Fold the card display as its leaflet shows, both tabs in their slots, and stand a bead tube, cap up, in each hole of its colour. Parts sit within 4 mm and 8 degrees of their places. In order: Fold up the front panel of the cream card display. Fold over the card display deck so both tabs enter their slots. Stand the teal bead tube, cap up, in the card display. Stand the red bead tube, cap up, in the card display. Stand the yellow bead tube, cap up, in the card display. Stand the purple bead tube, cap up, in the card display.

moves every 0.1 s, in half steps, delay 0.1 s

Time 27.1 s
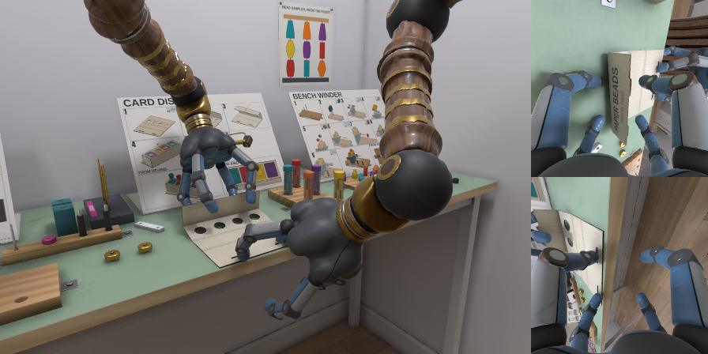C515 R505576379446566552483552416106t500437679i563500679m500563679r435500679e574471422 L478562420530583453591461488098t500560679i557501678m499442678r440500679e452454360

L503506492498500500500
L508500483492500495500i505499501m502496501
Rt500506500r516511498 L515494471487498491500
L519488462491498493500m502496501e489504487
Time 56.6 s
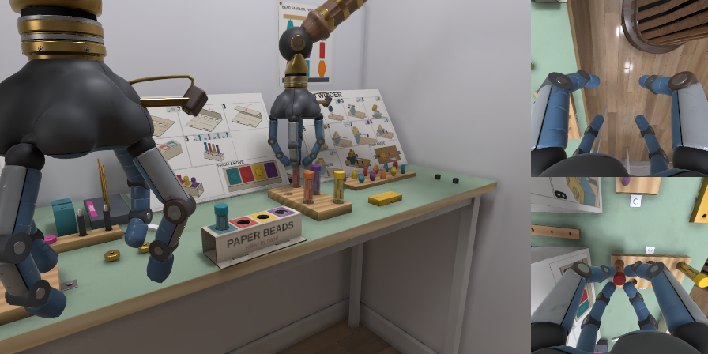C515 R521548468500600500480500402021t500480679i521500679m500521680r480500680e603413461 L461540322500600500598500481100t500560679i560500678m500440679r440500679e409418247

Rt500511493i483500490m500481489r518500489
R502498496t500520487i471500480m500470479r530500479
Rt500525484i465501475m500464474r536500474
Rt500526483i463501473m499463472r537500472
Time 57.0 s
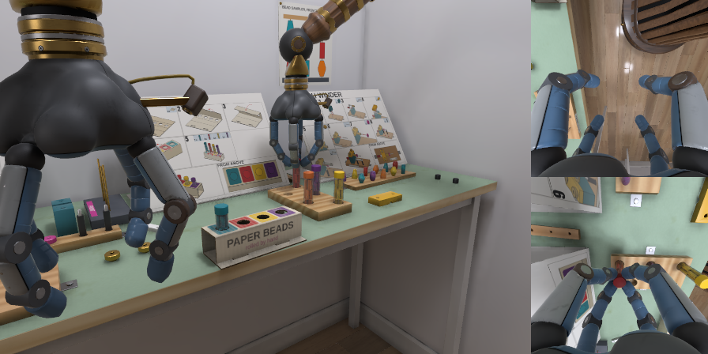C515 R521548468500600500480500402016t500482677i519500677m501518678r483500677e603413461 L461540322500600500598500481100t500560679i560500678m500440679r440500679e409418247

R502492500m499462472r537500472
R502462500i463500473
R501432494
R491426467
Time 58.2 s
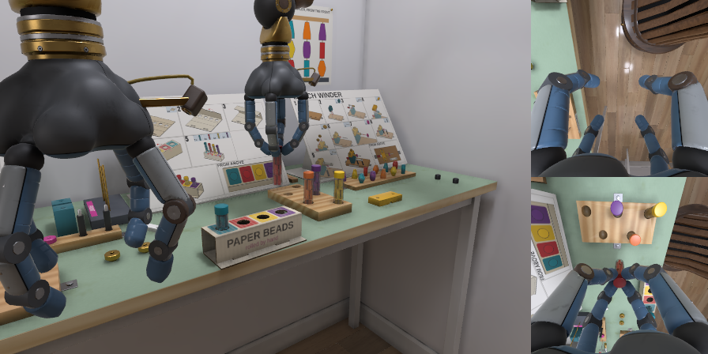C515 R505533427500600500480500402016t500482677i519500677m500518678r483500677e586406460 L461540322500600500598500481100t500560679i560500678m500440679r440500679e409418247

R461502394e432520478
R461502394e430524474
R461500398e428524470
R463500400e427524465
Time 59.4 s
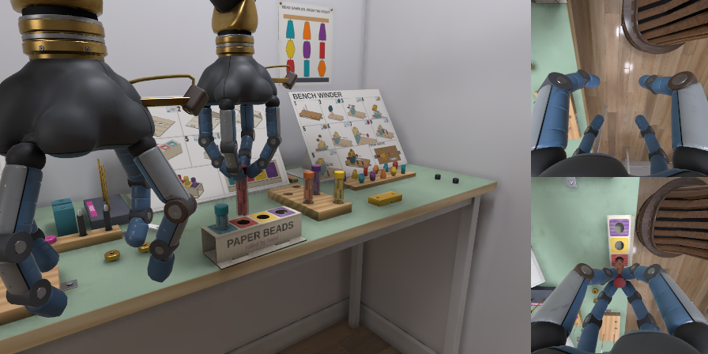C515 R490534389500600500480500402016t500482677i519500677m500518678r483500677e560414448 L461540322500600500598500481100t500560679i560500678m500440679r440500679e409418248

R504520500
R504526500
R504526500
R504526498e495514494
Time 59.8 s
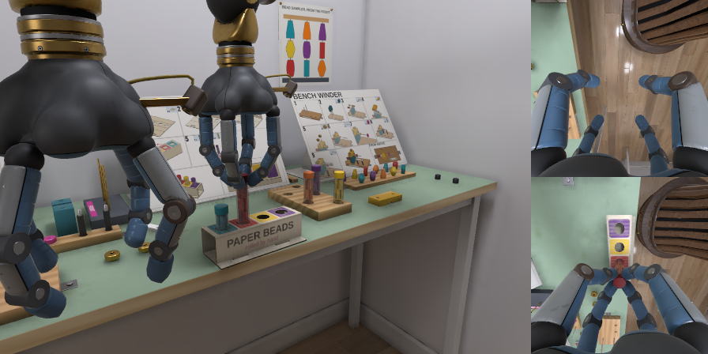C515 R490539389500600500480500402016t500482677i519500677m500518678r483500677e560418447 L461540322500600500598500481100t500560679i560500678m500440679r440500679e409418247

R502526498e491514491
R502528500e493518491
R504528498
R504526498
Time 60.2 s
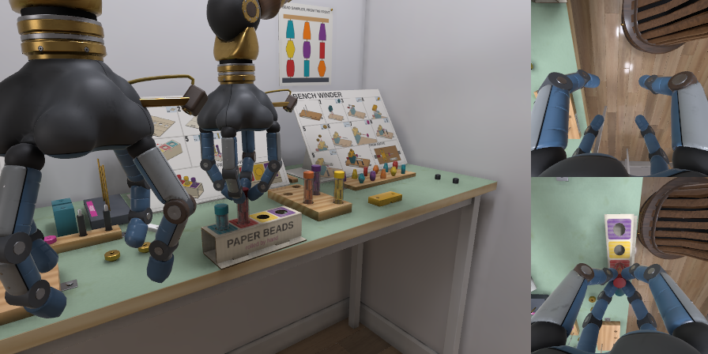C515 R490546389500600500480500402016t500482677i519500677m500518678r483500677e559421446 L461540322500600500598500481100t500560679i560500678m500440679r440500679e409418247

R502522500t500520488i471501481m500470480r529499481
R502514500t500507497i489500495m500489495r511500495
Rt500499500i501500500m500501500r499500500
Rt500499500
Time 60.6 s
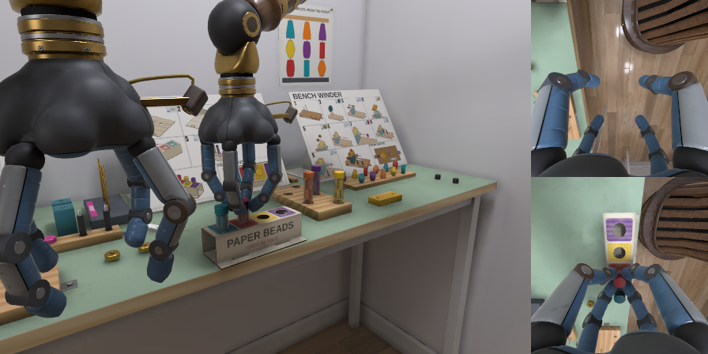C515 R490549389500600500480500402020t500480678i520500678m500520679r481500678e559424445 L461540322500600500598500481100t500560679i560500678m500440679r440500679e409418247

Rt500498499i501500499m500501499r499500499
Rt500498499i501500499m500501499r499500499
Rt500497499i503500499m500503499r497500499
hold
Rt500499500i502500500m500503500r497500500
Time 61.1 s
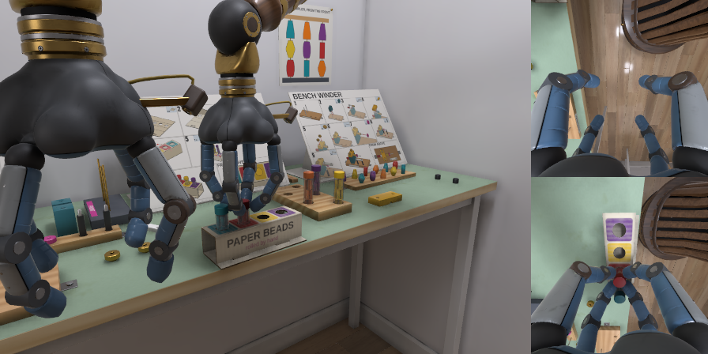C515 R490549389500600500480500402025t500477677i523500677m500522677r478500677e559423445 L461540322500600500598500481100t500560679i560500678m500440679r440500679e409418247

Rt500499501i502500501m500503501r497500501
Rt500498501m500503501r497500501
Rt500498501i502500501r497500501
Rt500498501i502500501m500502501r498500501
R504492500t500496501i505500501m500504501r495500501
R504466500t500495501i505500501m500505501r495500501
R510442505e507460515
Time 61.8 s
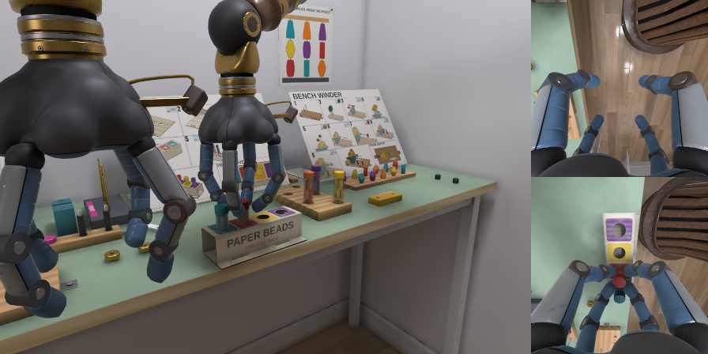C515 R490548389500600500480500402035t500473679i527500678m500527679r473500679e560422446 L461540322500600500598500481100t500560679i560500678m500440679r440500679e409418247

R532446525e530458527
R558466547t500499500r499500500e557464537
R577484561e573474538
R581494565e577478535
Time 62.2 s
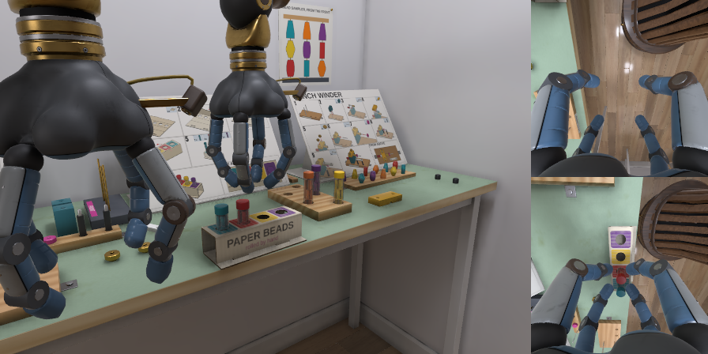C515 R499538396500600500480500402041t500470679i530500679m500530679r470500679e571413453 L461540322500600500598500481100t500560679i560500678m500440679r440500679e409418247

R581500565e578478531
R579500565e578476527
R581500565e578476523
R581500565e577476519
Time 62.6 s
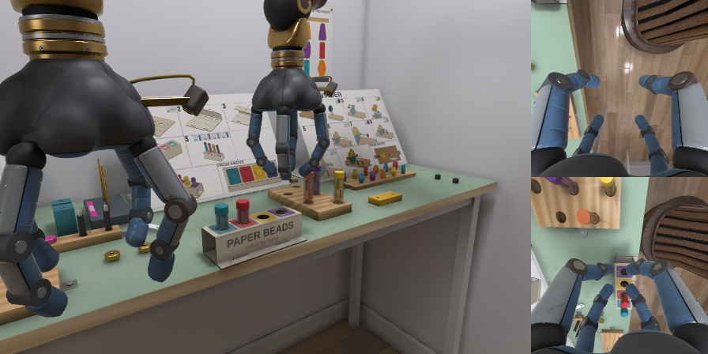C515 R515538411500600500480500402041t500469679i530500679m500530679r470500679e589408460 L461539322500600500598500481100t500560679i560500678m500440679r440500679e409418247

R581498565
R581498565
R579500563e590490508
R571500556e594506502
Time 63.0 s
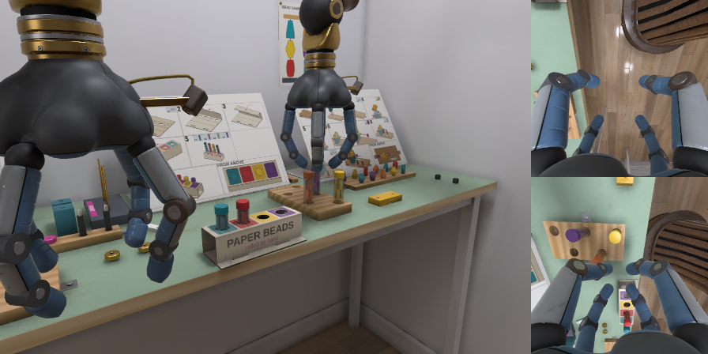C515 R532538426500600500480500402041t500469679i530500679m500530679r470500679e609403463 L461540322500600500598500481100t500560679i560500678m500440679r440500679e409418247

R552500543e568504500
R532500525e530498499
R515500509e508500499
R504498502
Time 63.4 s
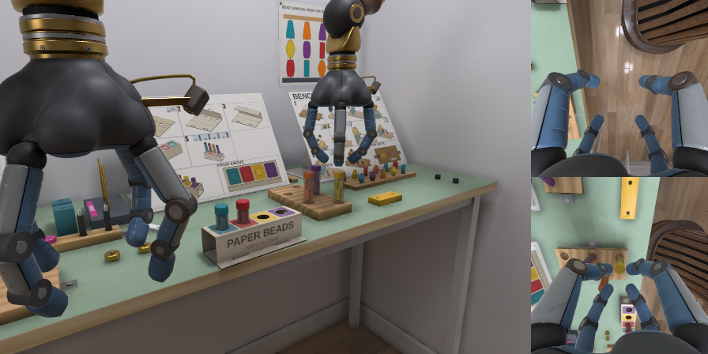C515 R542538434500600500480500402041t500469679i530500679m500530679r470500679e619403463 L461539322500600500598500481100t500560679i560500678m500440679r440500679e409418247

hold
R502498498502498500500
hold
R502500500500500500500
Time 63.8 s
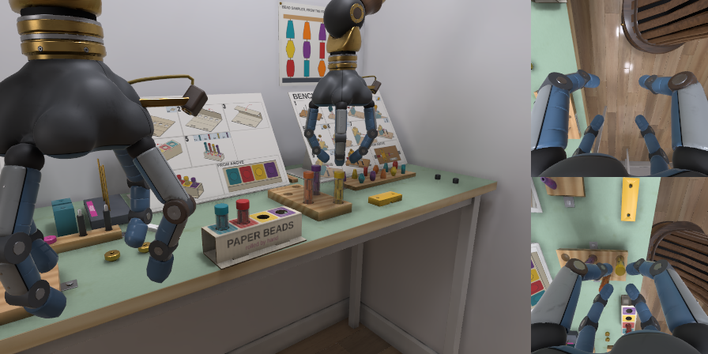C515 R542538434500600500481500402041t500469679i530500679m500530679r470500679e619403463 L461540322500600500598500481100t500560679i560500678m500440679r440500679e409418247

R502500500
hold
R502502498
R502520498
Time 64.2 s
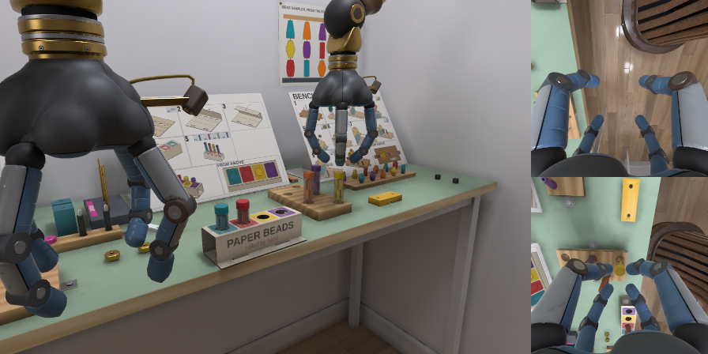C515 R542538434500600500481500402041t500469679i530500679m500530679r470500679e619404463 L461540322500600500598500481100t500560679i560500678m500440679r440500679e409418247

R502538496t500503500i497500500m500496500r503500500
R502544496t500509500i491500500m500491500r509500500e505552492
R502536500t500512500i488500500m500487500r513500500e519558490
R502520500m500491499r510500499e515542491
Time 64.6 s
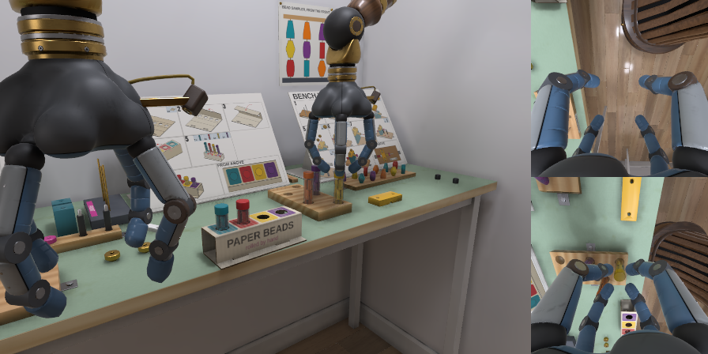C515 R542546434500600500481500402031t500475679i526500679m500525680r474500680e620413461 L461540322500600500598500481100t500560679i560500678m500440679r440500679e409418247

Rt500508496i488500494m500487494r513500494
Rt500516490i475500485m500475484r524500485
R502500498t500523485i466501476m500465476r533500477
Rt500525484i464501474m500464474r535500475
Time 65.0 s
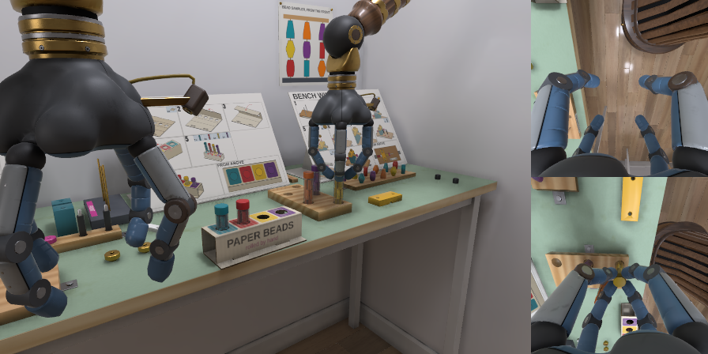C515 R542548434500600500481500402017t500482678i519499678m500518678r482500678e621415461 L461540322500600500598500481100t500560679i560500678m500440679r440500679e409418247

Rt500526483i462501472m499462472r537500473
R502492498t500526482i462501471m499461471r537500472
R502464498
R498436496t500526482
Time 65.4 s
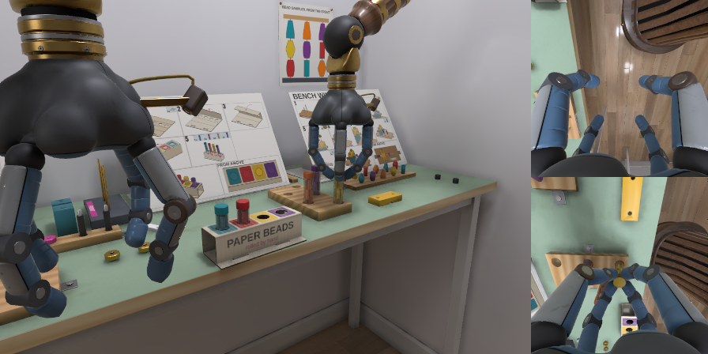C515 R542547434500600500481500402016t500482677i518499678m500518678r482500678e622413461 L461540322500600500598500481100t500560679i560500678m500440679r440500679e409418247

R482430480m500461471
R459440460e459474506
R437466442e429498504
R424490431e412522498
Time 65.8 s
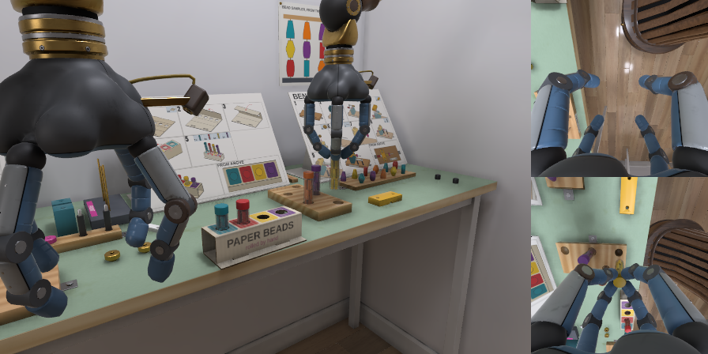C515 R536533428500600500481500402016t500482677i518500678m500518678r482500678e615408463 L461539322500600500598500481100t500560679i560500678m500440679r440500679e409418247

R420502429e406534492
R422502427e405536486
R424500427e407532482
R426502427e408530478
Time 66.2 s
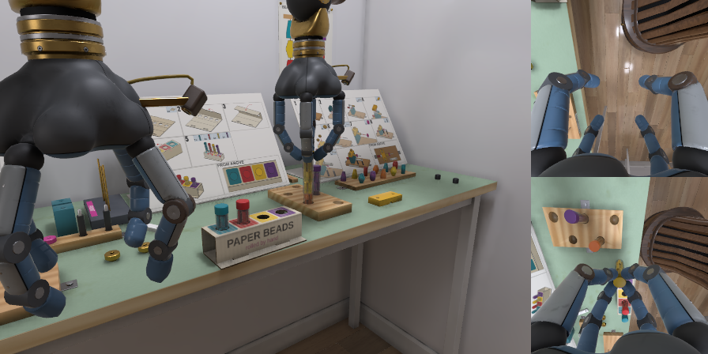C515 R518533412501600500481500402016t500482677i518499678m500518678r482500678e594415460 L460540322500600500598500481100t500560679i560500678m500440679r440500679e409418247

R424502429e408526474
R430502434
R446500451
R469500469
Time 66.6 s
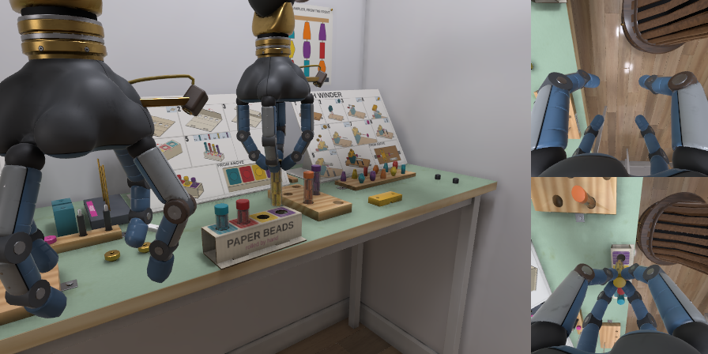C515 R502534398501600500481500402016t500482677i518500678m500518678r482500678e576420454 L461540322500600500598500481100t500560679i560500678m500440679r440500679e409418247

R489498487
R500498496
hold
hold
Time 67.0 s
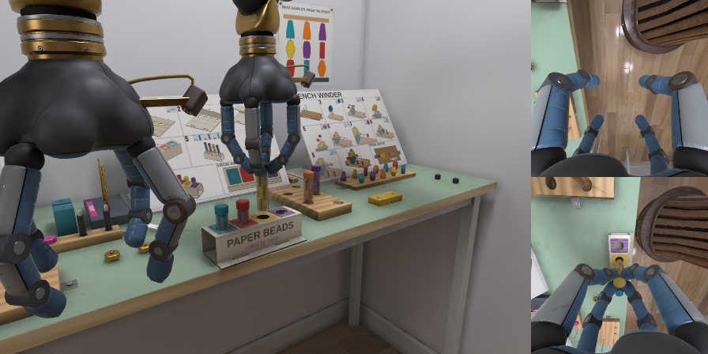C515 R499534395500600500481500402016t500482677i518499678m500518678r482500678e575421453 L461540322500600500598500481100t500560679i560500678m500440679r440500679e409418247

R502510498
R502520498
R504526498
R504526500
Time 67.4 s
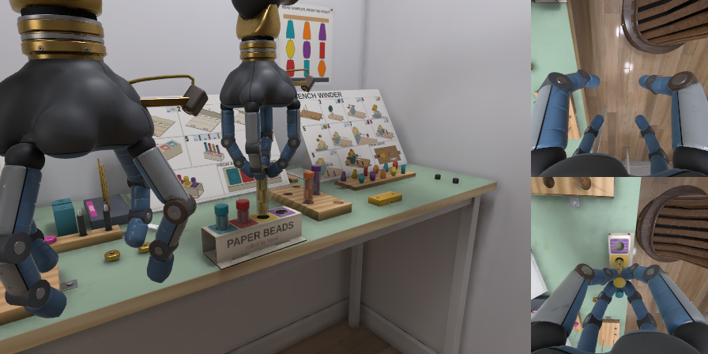C515 R499537395500600500481500402016t500482677i518499678m500518678r482500678e574423452 L461540322500600500598500481100t500560679i560500678m500440679r440500679e409418247

R502526500
R502526500
R502528498e493512493
R502528498
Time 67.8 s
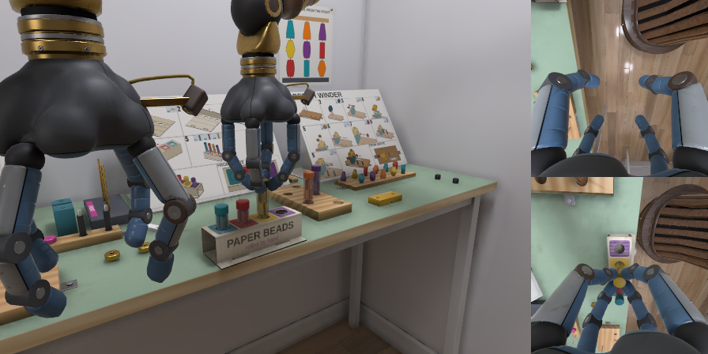C515 R499543395500600500481500402016t500482677i518499678m500518678r482500678e574427451 L461540322500600500598500481100t500560679i560500678m500440679r440500679e409418247

R504526500
R504524500t500520488i470501480m500469480r529499481
R502514498t500507496i489500494m500489494r511500494
Rt500499500i501500500m500501500r499500500
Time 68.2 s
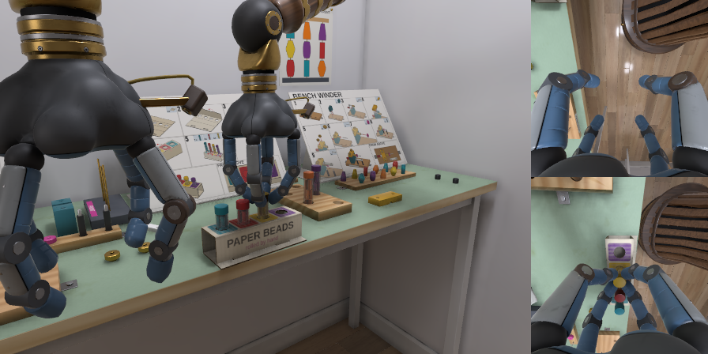C515 R499549395500600500481500402016t500482677i518500678m500518678r482500678e573430449 L461540322500600500598500481100t500560679i560500678m500440679r440500679e409418247

Rt500499500i501500500m500501500r499500500
Rt500499500i501500500m500501500r499500500
Rt500498499i502500499m500502499r498500499
Rt500496499i504500499m500504499r496500499
hold
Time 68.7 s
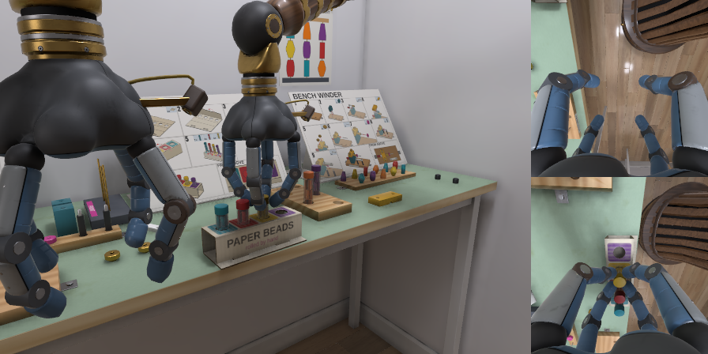C515 R499549395500600500481500402024t500478677i522499678m501522678r479500677e573430449 L461540322500600500598500481100t500560679i560500678m500440679r440500679e409418247

Rt500498500m500504500r497500500
Rt500498501i502500501m500503501r497500501
hold
Rt500498501i502501501r498500501
hold
Rt500499501
hold
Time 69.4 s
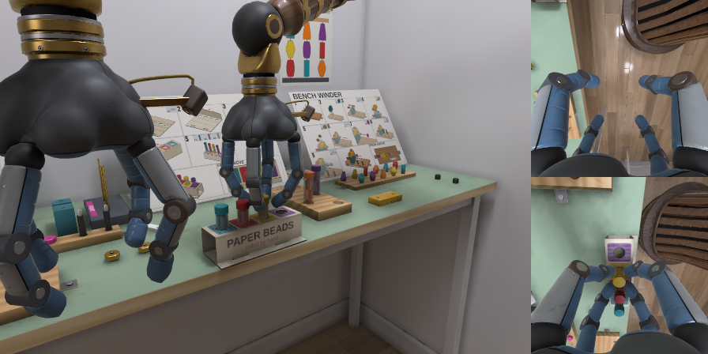C515 R499549395500600500481500402032t500474679i526500678m501526678r474500678e573430449 L461540322500600500598500481100t500560679i560500678m500440679r440500679e409418247

R504492500t500496500i504500500m499504500r496500500
R504464502t500495500i505500500m499505500r495500500
R509436511t500496500
R527444540e536454527
R548470574e561460531
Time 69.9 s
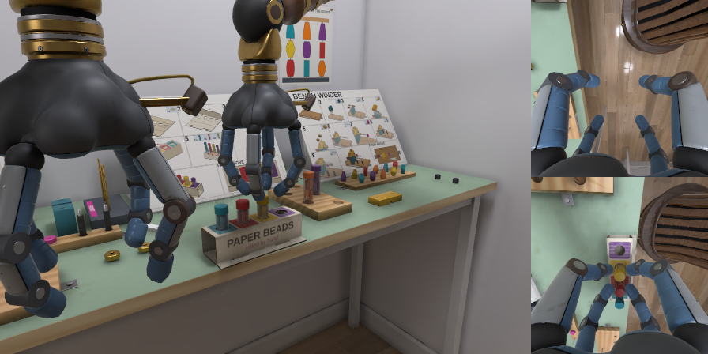C515 R500540397500600500481500402041t500469679i530500678m500530678r470500678e578423453 L461540322500600500598500481100t500560679i560500678m500440679r440500679e409418247

R558490591e576468531
R560498596e578472527
R560498594e574474521
R560498594e573474516
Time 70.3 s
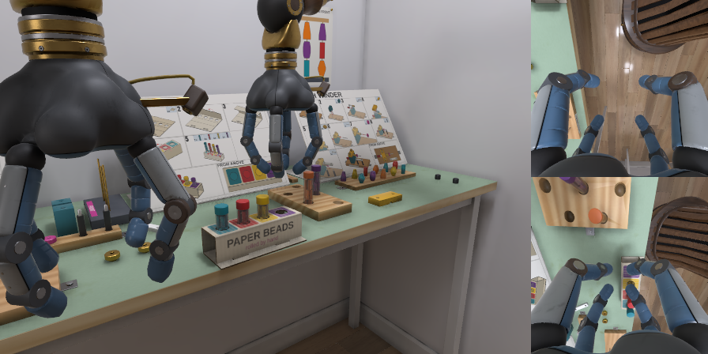C515 R512538417500600500481500402042t500469679i531500679m500531679r469500678e595416460 L461540322500600500598500481100t500560679i560500678m500440679r440500679e409418247

R558498593e569478512
R558500593e565478510
R558500593e562476507
R555500587e556478505
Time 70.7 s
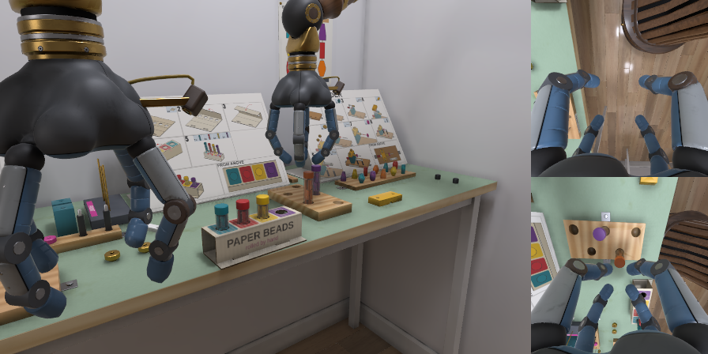C515 R524538438500600500481500402042t500469679i531500679m500531679r469500678e610411462 L461540322500600500598500481100t500560679i560500678m500440679r440500679e409418247

R542498566
R527498538
R513498517
hold
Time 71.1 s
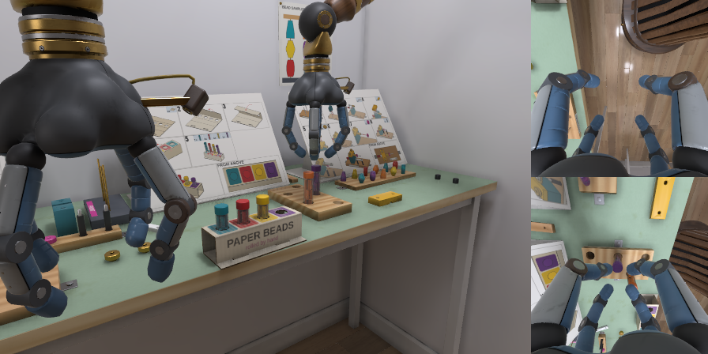C515 R531538450500600500481500402042t500469679i531500679m500531679r469500678e617409462 L461539322500600500598500481100t500560679i560500678m500440679r440500679e409418247

hold
hold
R504520500
R504542502t500503500i498500500m500498500r502500500
